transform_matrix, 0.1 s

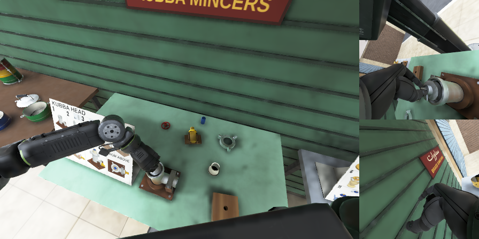R 307 -672 619, 94 -26 -23, -27 -96 0, 37, tips 13 5 105, 13 73 105, 5 37 63, -8 34 55, -18 33 50. L 327 55 182, 17 -27 -95, 85 53 0, 0, tips 14 -32 105, 14 -48 106, 5 -38 53, -8 -36 47, -18 -35 42. Base. Head -8 52. Camera 126 -12 688, 61 -9 -79, -14 -99 0
right matrix: 0.218 -0.268 0.938 0.307 -0.060 -0.963 -0.261 -0.672 0.974 0.001 -0.226 0.619; gripper: 0.037; thumb: 0.013 0.005 0.105; index: 0.013 0.073 0.105; middle: 0.005 0.037 0.063; ring: -0.008 0.034 0.055; little: -0.018 0.033 0.050
left matrix: -0.504 0.847 0.171 0.327 0.801 0.532 -0.273 0.055 -0.322 -0.001 -0.947 0.182; gripper: 0.000; thumb: 0.014 -0.032 0.105; index: 0.014 -0.048 0.106; middle: 0.005 -0.038 0.053; ring: -0.008 -0.036 0.047; little: -0.018 -0.035 0.042
base: 0.000 0.000 0.000
head: -0.143 0.902

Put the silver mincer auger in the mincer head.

right index: 0.013 0.074 0.105; middle: 0.004 0.037 0.062; little: -0.018 0.033 0.051
left matrix: -0.504 0.846 0.171 0.326 0.801 0.532 -0.273 0.056 -0.322 -0.001 -0.947 0.175; gripper: 0.001; thumb: 0.015 -0.041 0.102; index: 0.015 -0.040 0.102; ring: -0.009 -0.036 0.046; little: -0.018 -0.034 0.043
